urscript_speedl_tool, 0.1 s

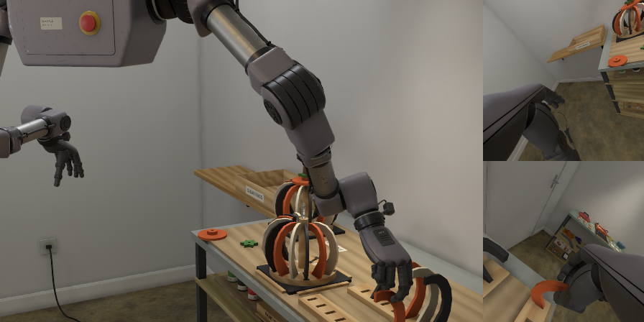R 310 536 1167, 1 100 -1, 46 -1 -89, 18, tips 15 31 125, 22 64 125, 5 64 125, -11 40 66, -27 38 59. L -526 438 1773, 0 100 0, -29 0 -96, 96, tips 15 12 123, 26 -105 124, 5 -106 125, -16 -106 122, -40 -102 103. Base. Camera 697, 0 21 98, 100 0 0

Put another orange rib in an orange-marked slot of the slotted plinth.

speedl(in_tool([-0.003, 0.010, 0.001, 0.00, 0.00, 0.00]), a=5) # right
rq_move(232) # right
set_thumb([0.000, 0.020, 0.000]) # right
set_index([0.000, -0.010, 0.000]) # right
set_middle([0.000, -0.010, 0.000]) # right
set_ring([0.000, 0.000, 0.000]) # right
set_little([0.000, 0.000, 0.000]) # right
speedl(in_tool([0.000, 0.000, 0.000, 0.00, 0.00, 0.00]), a=5) # left
rq_move(0) # left
set_thumb([0.000, 0.000, 0.000]) # left
set_index([0.000, 0.000, 0.000]) # left
set_middle([0.000, 0.000, 0.000]) # left
set_ring([0.000, 0.000, 0.000]) # left
set_little([0.000, 0.000, 0.000]) # left
set_base([0.000, 0.000, 0.00])
